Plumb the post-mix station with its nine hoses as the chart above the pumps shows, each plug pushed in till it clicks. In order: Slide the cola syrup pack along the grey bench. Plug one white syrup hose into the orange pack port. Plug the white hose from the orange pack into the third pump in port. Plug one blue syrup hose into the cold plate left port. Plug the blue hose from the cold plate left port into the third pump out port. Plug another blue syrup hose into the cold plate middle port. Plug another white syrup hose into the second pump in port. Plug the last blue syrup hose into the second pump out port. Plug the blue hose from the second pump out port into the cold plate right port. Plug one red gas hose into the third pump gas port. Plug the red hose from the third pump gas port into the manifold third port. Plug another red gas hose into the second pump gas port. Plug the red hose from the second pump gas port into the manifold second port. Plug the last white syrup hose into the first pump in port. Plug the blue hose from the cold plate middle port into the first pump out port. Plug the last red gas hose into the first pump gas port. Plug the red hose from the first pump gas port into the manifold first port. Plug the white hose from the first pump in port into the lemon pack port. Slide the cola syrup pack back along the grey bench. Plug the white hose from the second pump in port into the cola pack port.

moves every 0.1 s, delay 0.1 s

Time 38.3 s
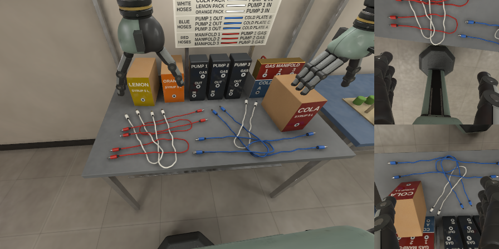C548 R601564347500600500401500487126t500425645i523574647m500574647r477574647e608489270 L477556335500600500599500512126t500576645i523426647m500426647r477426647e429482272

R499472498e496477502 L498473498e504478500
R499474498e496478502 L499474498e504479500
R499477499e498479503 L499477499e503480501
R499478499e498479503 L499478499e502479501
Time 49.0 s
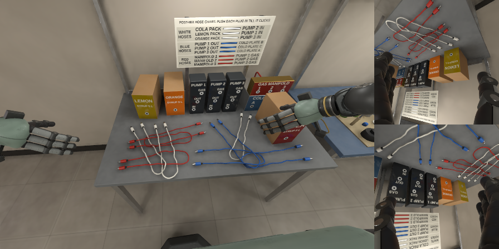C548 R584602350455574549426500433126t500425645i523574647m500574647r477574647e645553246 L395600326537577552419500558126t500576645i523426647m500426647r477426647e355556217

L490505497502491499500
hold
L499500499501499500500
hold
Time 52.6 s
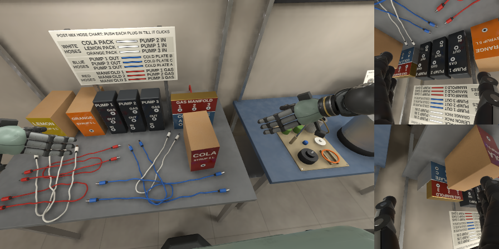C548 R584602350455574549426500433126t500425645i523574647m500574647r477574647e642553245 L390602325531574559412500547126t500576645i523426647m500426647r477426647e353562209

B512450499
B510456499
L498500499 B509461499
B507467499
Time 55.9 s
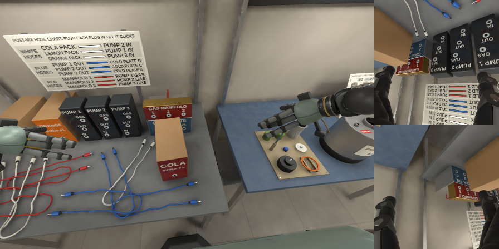C548 R583602350455574549426500432126t500424645i523603629m500574647r477603629e645553246 L390602325531574559412500547126t500575645i523398629m500426647r477398629e356562211

R470523502501488502500t500509500m500491500 L508509503501504499500t500491500m500509500
R463528503502485502500t500510500m500490500 L517518507501508499500t500490500m500510500
R460532503502484502500t500510500m500490500 L526526510502512499500t500490500m500511500
R460532503501484503500t500508500m500489500 L533531512502515498500t500492500m500511500
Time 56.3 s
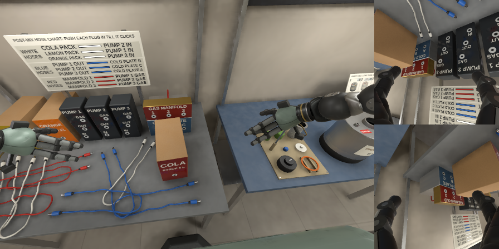C548 R569613352444572541441500419111t500435645i523603629m500563647r477603629e645553255 L395608327537573557416500554111t500565645i523398629m500437647r477398629e356561212

R460531502501484503500t500507499m500489499 L537534512503516498500t500493500m500511500
R460531502502484503500t500506499m500489499 L539535511503516498500t500494500m500511500
R460531502502484503500t500506500m500496500 L538535511503515497500t500494499m500504500e499488541
R460531503501484503500t500507500m500496500e480510542 L538534511503516497500t500493499m500504500e502497545
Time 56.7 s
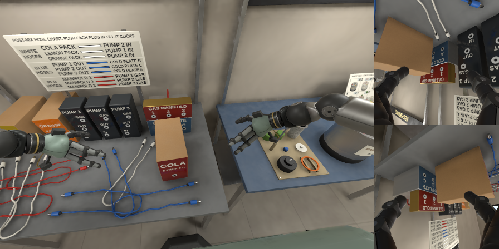C548 R551627353433569527462500407090t500443645i523603629m500550646r477603629e640556270 L411623332551571549431500572090t500557646i523398629m500450647r477398629e354553224

R459532503501484503500t500508500m500496500e476510546 L539535512502516497500t500492499m500504500
R460530503501484503500t500502500m500498500 L540536513502516497500t500499500m500501500
R459532502501484503500t500508500i500498501m500483499r500498501 L540536513502516497500t500493501i500502502m500517499r500502502
R459531503501485503500t500498500i500499500m500498500r500499500 L539535512502515497500t500502500i500499500m500501500r500499500
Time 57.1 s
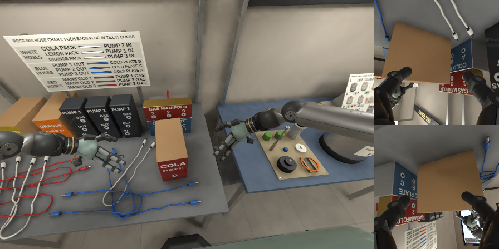C548 R533642354425566510486500401081t500448645i523603629m500547646r477603629e631561288 L428639338564567537450501586081t500552645i523398629m500453647r477398629e357552245

R459531502500485503500t500502499i500501499m500501500r500501499 L539535512502516497500t500498500m500499500
R460531502500484502500t500501500i500502499m500502501r500502499 L539534512502516497500t500497500m500501500
R460531502500486502500t500516499i500498502m500479497r500498502 L538534512502515497500t500482499i500503502m500524496r500502502
R462530501500489502500t500503500i500499500m500502500r500499500 L537533511501512498500t500499500i500499499m500498500r500499499
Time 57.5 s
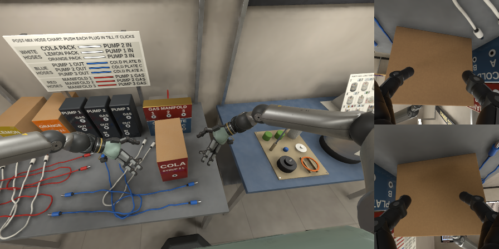C548 R515655355423563492510500400075t500450645i523603628m500543647r477603628e615570304 L445654343574563522472500596073t500549645i523399630m500458647r477399630e366559267

R469526498500493501500 L532529508501508499500t500500499i500497497
R477518496501497500500i500503498r500503498 L525521504501503499500i500496496
R485509496i500502498r500502498 L517511501i500496496r500498498
R488502496i500504496r500504496 L513503501500500500500t500501500i500497498
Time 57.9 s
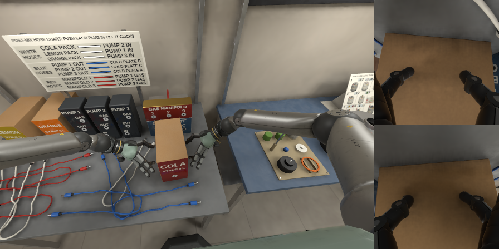C548 R503666354423562485519500402073t500454645i523600632m500544647r477600632e600577312 L458666345578561514482500598073t500546645i523400632m500456647r477399631e376568280

R490498497e493500505 L511499501i500498498
R491499497e493499505 L510499501i500497497e506500508
R488499497i500501499r500501499 L509499501
R485499496 L511498501
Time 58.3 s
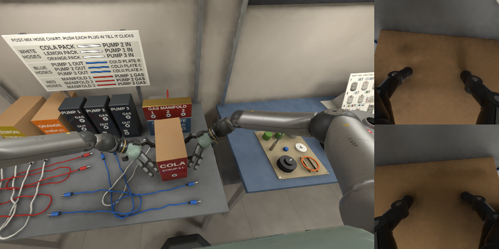C548 R500665355423562487517500401075t500454645i523602629m500546646r477602629e598577314 L461665347577562514482500598075t500547645i523398630m500454646r477399631e378569283

L512498501
Rt500498501 Lr500498498
Rt500497501
Rm500498502 Lt500501500m500501501
R487499495 L513498501r500497498
R494499496t500496501 L519498502r500497497
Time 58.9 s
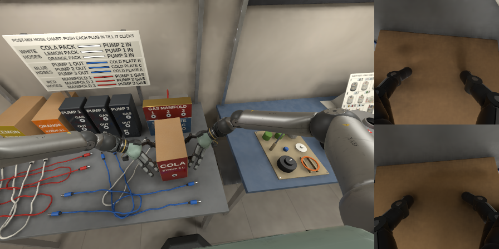C548 R500665355423563487517501401075t500454645i523602629m500546646r477602629e598577314 L461666347577562514482500598075t500546645i523397629m500454646r477399631e379568284

R504499497499499502500 L528498503501501499500t500502501r500497497
R514499498m500499501 L538498503m500503502r500499499
R524499500500500501500 L548498504500502498500
R530499501500501501500 L554498504t500503501m500504503r500501501
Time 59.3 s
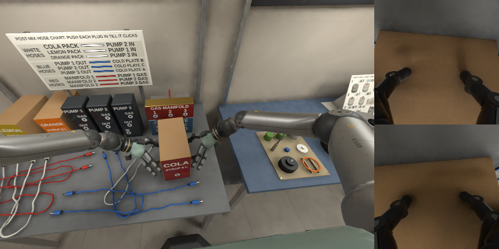C548 R507665355423562487517500401075t500451645i523602629m500544647r477602629e603577313 L467666348577563514482500598076t500547644i523397629m500453645r477396628e383568286

R532500501t500501500m500501500 L557497505501503499500t500502501
R529499500500501501500m500502500 L553497503
R526499499500502501500t500502500 L550496502501502498500t500499501
R523499499t500503499m500503500 L548496502501502497500
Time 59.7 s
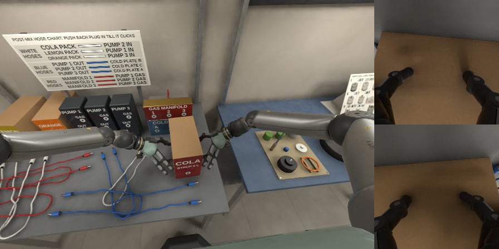C548 R519665356423562488515500401075t500451645i523602629m500543647r477602629e608574309 L479666350576564513484500599077t500551645i523397629m500456646r477397629e388571291

R525499499 L549496502501503497500t500496501m500500503
R526499500500501501500 L551496503t500495501m500499503e530506519
R527499500500502501500m500503501 L552496502t500494501e530505518
R528499500 L553496501501503498500m500499502e530510515
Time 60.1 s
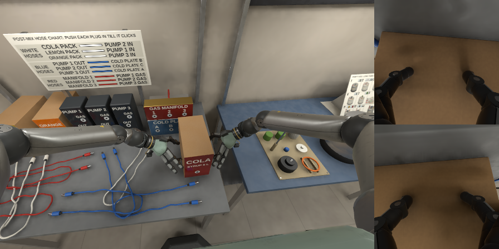C548 R531665356423562489514500401075t500453644i523602629m500545646r477602629e614573305 L491666352577563511485501599077t500550645i523397629m500456647r477397629e396572296

R527499499499502501500 L552496501t500494500e530511514
R525499495 L550496495t500494500m500499501
R522499489500502501500 L547496488501502498500t500494500m500499501
R514499480 L540496479t500493500
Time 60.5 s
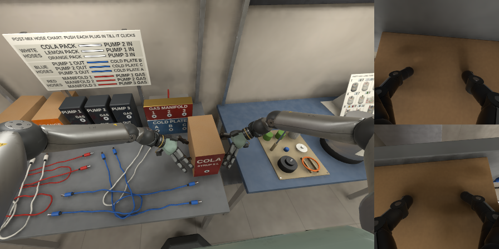C548 R543665355422562490512500401074t500453644i523602629m500545647r477602629e618571302 L502666352577563510487500599075t500550645i523397629m500457647r477397629e403573299

R506499472m500503500 L531496470500502497500m500496502
R501498468 L526496465t500492500m500491502
R497498466t500500501m500510501 L521496463t500491500m500483502
R494498465m500514502e510497489 L517496464500502498500m500477502
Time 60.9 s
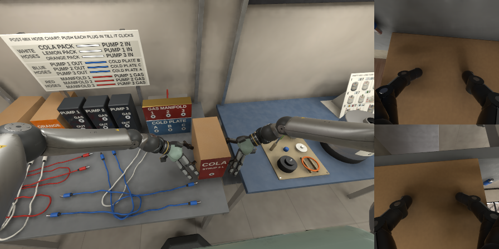C548 R547665345423563492511501401067t500452644i523602629m500536645r477602629e624569293 L507666342577563510487500599061t500549645i523397629m500470646r477397629e401575298

R492498466m500517502e508497491 L515496466t500492501m500473502
R490498470t500504501m500520502e506501492 L513497471m500471501
R489498476t500505501m500523502 L513497476m500468500
R488498484t500505500m500524501 L512497483m500468499
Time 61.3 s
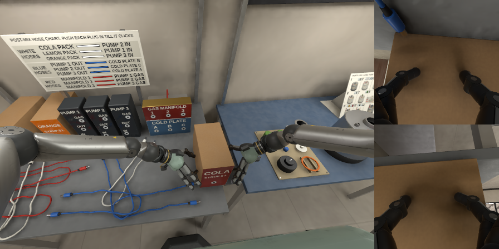C548 R548666336423563493510501401067t500451645i523602629m500535645r477602629e629567287 L508666332577563510487500599062t500545645i523397629m500465646r477397629e397575296

Rm500525501 Lm500470498
R487498492m500526500 Lt500497500m500474498
Rm500526500 Lt500498500
R488498491m500528499 L510497494t500489499i500502502m500518501r500502502
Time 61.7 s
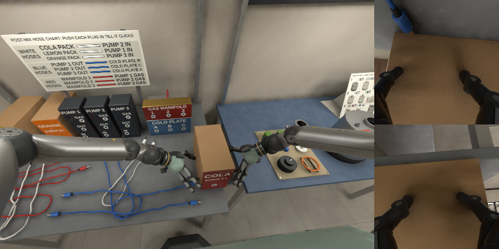C548 R548665335423563492510501401068t500454645i523602629m500539646r477602629e630567286 L509666330577563510487500599090t500545645i523397629m500437646r477397629e396576295

R494498492m500529499 L504497494t500475496i500505505m500550496r500506505
R501498493m500528498 L496496493t500461490i500506505m500570484
R510494495 L488493495t500464489i500506505m500561481r500506505
R519489499m500488501 L479491497t500519502i500496497m500479503r500496496
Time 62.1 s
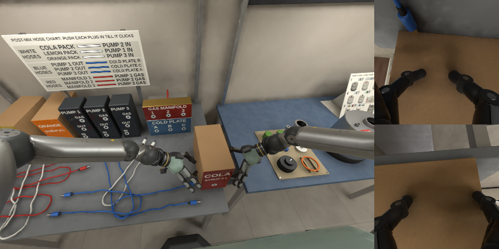C548 R549665334422562491511500401095t500454645i523602629m500566645r477602629e630567287 L508664329578562509488500599015t500521641i523402633m500488640r477402633e395576295

R521483503t500499500m500480502 L476484498t500532506m500458511e484484493
R517484502m500480501 L481484497
R508491500m500489500 L491490498t500517501m500481501
R502497499 Lt500507500
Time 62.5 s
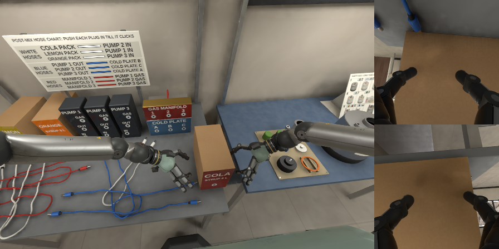C548 R557659335422562492511500401077t500454645i523602629m500548647r477602629e633564283 L500659328578562509488500599066t500542645i523398630m500459647r477398630e388571292

hold
R499499499 Lt500501500
L499499499t500503500m500501500
R506494499500501500500 L491493499500499500500t500500499m500505496
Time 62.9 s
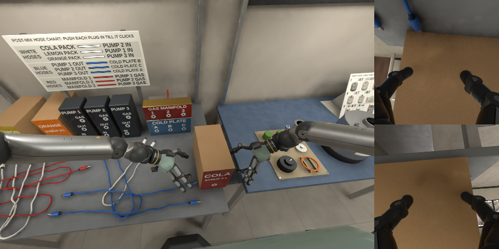C548 R557659335422562491511500401075t500453645i523602629m500546646r477602629e633564282 L500659328578562509489500599075t500547645i523398629m500455646r477398629e388570292

R515486501500502500500 L482484500500497501500t500496497m500508491
R519475503500506498500 L482476506500492503500t500492492m500510487
R518467505500511497500 L488473515499487505500t500489488m500510488
R515465507500515497500 L493472520499483506500t500489486m500510492
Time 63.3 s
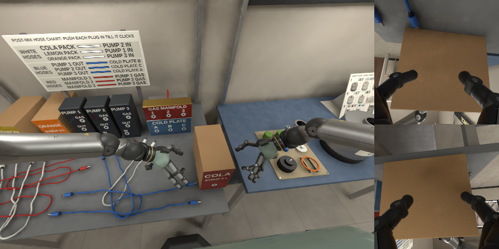C548 R564652336422563497504500400075t500453645i523602629m500546646r477602629e637561277 L494652331575564515480500598059t500542641i523398629m500465636r477398629e383566288

R511467507500516497500 L495471521498482506500t500490490m500510496
R509467507500517497500 L494471522498482506500t500493494m500509499e504478506
R511465508500517497500 L492469523498482506500t500496498m500505500e507474508
R513466507499517497500 L492471521497482506500t500496500m500504500
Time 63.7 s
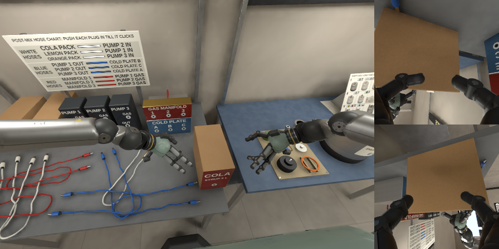C548 R569637340427566516479500402075t500453645i523602629m500546646r477602629e642556263 L491639341563571532455500589036t500530628i523398629m500477631r477398629e382557289

R514466507499517497500 L494472520497483505500t500495502
R513465507499517497500 L495476517497485504500t500497501
R512466507499517497500 L496483512498489503500t500492498i500503502m500510496r500501501
R511466508499517497500 L496490507499494502500t500499500i500500499m500501500r500499500
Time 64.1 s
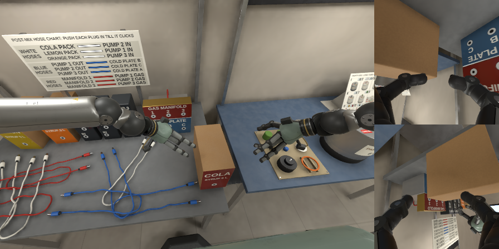C548 R576622344436570532455500411075t500453645i523602629m500546646r477602629e644554251 L488628350550576542435501576029t500526629i523398629m500479631r477398629e386547293

R511466508498516497500 L498495502t500499500i500499499
R510467507498516497500 Lt500499501m500496502
R510469507499516498500
R508474505499513498500
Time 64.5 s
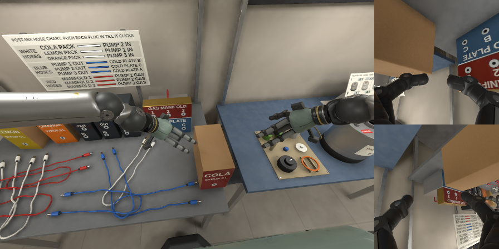C548 R581609348448573545435500424075t500453645i523602629m500546646r477602629e645553246 L488627351547577543433500574026t500524629i523397629m500481630r477397629e388545293

R506480503499509498500 Lm500499500
R503489501499505499500
R500496500
hold
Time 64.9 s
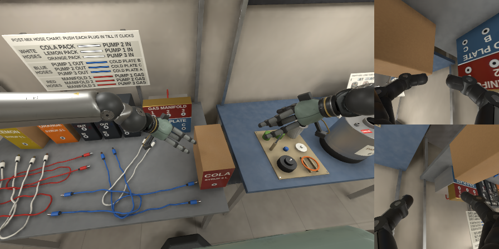C548 R584602350455574549426500433075t500453645i523602629m500546646r477602629e645553245 L488627351547577543433500574025t500523629i523397629m500480631r477397629e388545294

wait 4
L498499499
hold
R499498499
hold
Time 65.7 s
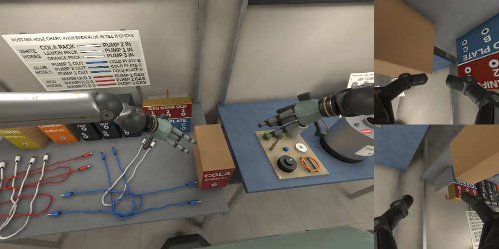C548 R584602350455574549426500433075t500453645i523602629m500546646r477602629e645553245 L487627351547577543433500574025t500523629i523397629m500480631r477397629e387545293

hold
B500502500
B500511500
B500525499
